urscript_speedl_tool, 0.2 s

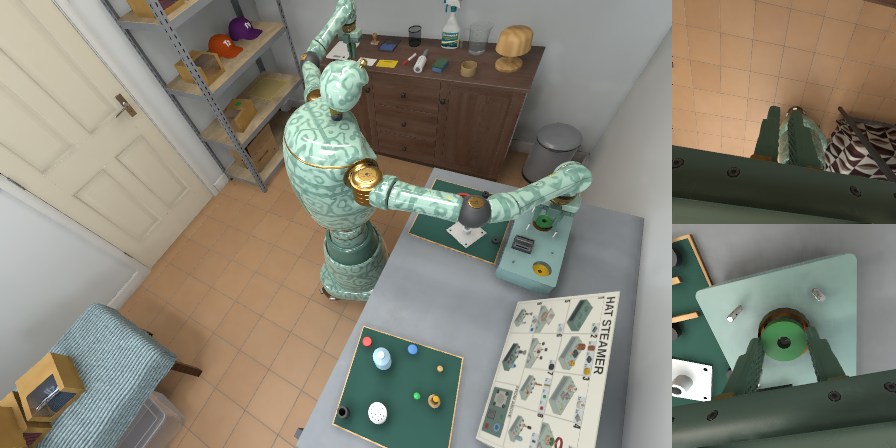R 515 972 591, 0 100 0, 86 0 -50, 45. L -79 839 1593, -1 100 0, 85 1 -52, 11. Base. Camera 1072, -16 81 56, 98 19 0

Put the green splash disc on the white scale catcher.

speedl(in_tool([0.001, 0.001, 0.015, 0.00, 0.00, 0.00]), a=5) # right
rq_move(167) # right
speedl(in_tool([0.000, 0.000, 0.000, 0.00, 0.00, 0.00]), a=5) # left
rq_move(230) # left
set_base([0.000, 0.000, 0.00])
